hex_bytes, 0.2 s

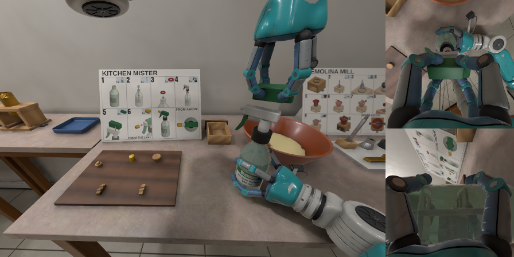R 133 262 250, -69 2 72, -51 70 -50, 69, tips 0 -43 120, 39 0 120, 0 40 120, -41 0 120. L 146 59 231, 14 99 2, 99 -14 4, 32, tips 0 22 122, 23 0 122, 0 -24 122, -24 0 122. Base. Head 26 31. Camera 330, 0 52 86, 100 0 0

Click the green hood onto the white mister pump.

8008008008008008009118008008008008008008008008008008008007E97D984369682F7CFDCD800800800800800800800800800800800800800800800800800
